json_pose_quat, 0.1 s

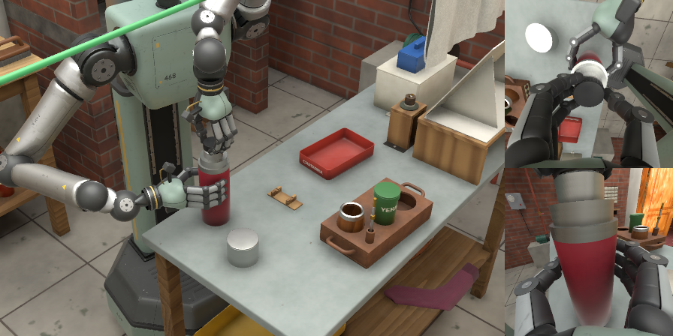R 415 -101 126, 16 99 0, 99 -16 -1, 70, tips 0 -46 145, 23 42 146, 0 42 146, -23 42 147. L 415 -98 241, 0 -1 -100, -97 -24 0, 41, tips 0 30 145, 23 -17 146, 0 -29 147, -23 -18 147. Base. Camera 1588 -787 1171, -66 45 -60, 57 82 0
{"right": {"position": [0.415, -0.101, 0.126], "rotation": [0.462, -0.541, -0.455, -0.536], "gripper": 0.070, "thumb": [0.000, -0.046, 0.145], "index": [0.023, 0.042, 0.146], "middle": [0.000, 0.042, 0.146], "ring": [-0.023, 0.042, 0.147]}, "left": {"position": [0.415, -0.098, 0.241], "rotation": [0.004, 0.788, -0.615, 0.002], "gripper": 0.041, "thumb": [0.000, 0.030, 0.145], "index": [0.023, -0.017, 0.146], "middle": [0.000, -0.029, 0.147], "ring": [-0.023, -0.018, 0.147]}, "base": [0.000, 0.000, 0.000]}

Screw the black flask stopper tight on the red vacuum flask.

{"right": {"position": [0.414, -0.100, 0.126], "rotation": [0.462, -0.539, -0.457, -0.536], "gripper": 0.056, "thumb": [0.000, -0.017, 0.140], "index": [0.023, 0.026, 0.144], "middle": [0.000, 0.026, 0.144], "ring": [-0.023, 0.024, 0.145]}, "left": {"position": [0.414, -0.099, 0.241], "rotation": [0.008, 0.767, -0.642, 0.006], "gripper": 0.026, "thumb": [0.000, 0.004, 0.135], "index": [0.023, -0.004, 0.141], "middle": [0.000, -0.013, 0.143], "ring": [-0.023, -0.004, 0.142]}}
